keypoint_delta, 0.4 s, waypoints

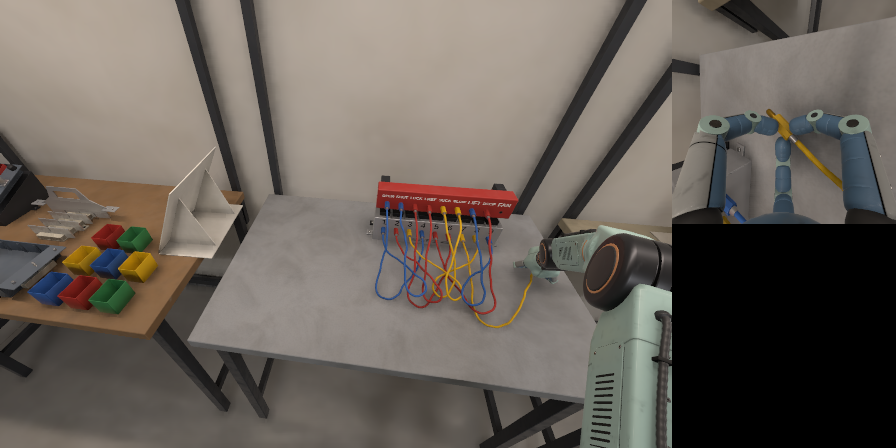R 632 672 568, 39 77 50, -47 64 -61, 15, tips 0 -16 132, 14 7 132, -14 7 131. Base. Camera 1566, 0 66 75, 100 0 0

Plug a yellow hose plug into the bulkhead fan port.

R498495500495510490509490509t500508495i488495492m512495492 B500500500
